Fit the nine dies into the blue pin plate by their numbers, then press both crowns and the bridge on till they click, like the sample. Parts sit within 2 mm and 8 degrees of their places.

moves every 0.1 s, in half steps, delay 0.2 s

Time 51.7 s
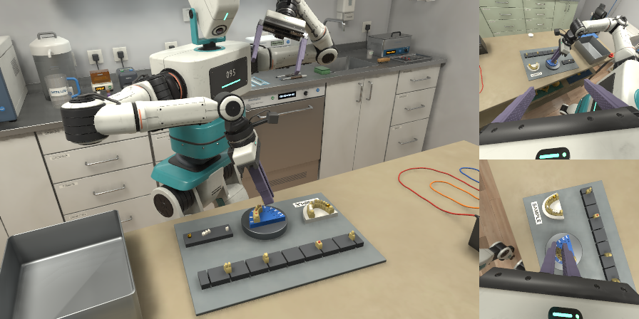C528 R517627439535594497491500400015e422561419 L528561521477568430405469501128e584567605

hold
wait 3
R502504499499500498500
R502506499e501494502
R498506501
R498502501
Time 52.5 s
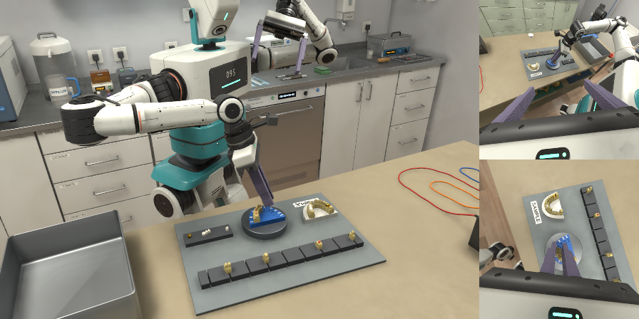C528 R518628438535594497491500400015e422561419 L528561521477568430405469501128e584567605

R497504500
R497506500
R498508501
R500510500
R500512500
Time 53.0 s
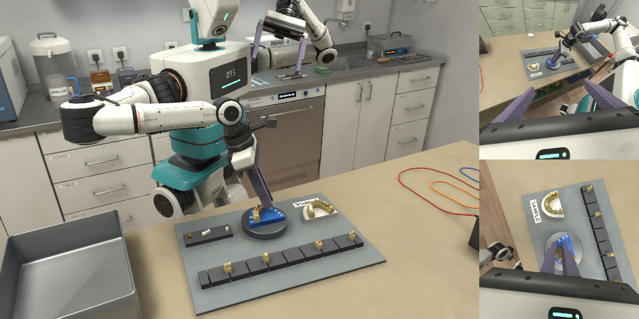C528 R517629438535594497491500400015e421561419 L528561521477568430405469501128e584567605

R500512500
R500510500
R500506500
hold
R500502500
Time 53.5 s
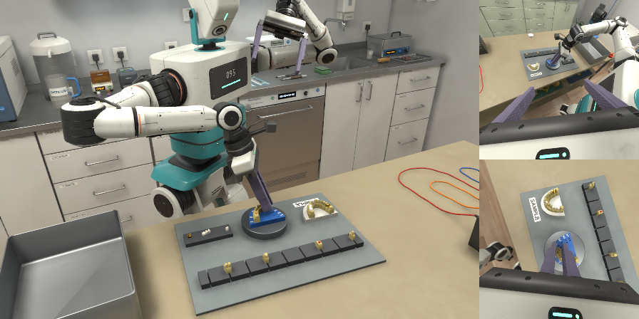C528 R517632438535594497490500400015e422562419 L528561521477568430405469501128e584567605

hold
R500502500500500500514
R500502500500500500504
R500500500
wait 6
R500488500
R500476500
